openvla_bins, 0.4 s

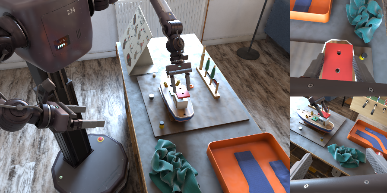R -166 59 723, 74 6 67, 63 30 -72, 110. L 171 -33 1115, 15 99 7, -98 16 -14, 57. Base. Camera 945, -1 -72 -69

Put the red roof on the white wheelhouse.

128 128 128 128 128 128 255 128 138 138 128 128 128 108 128 128 128
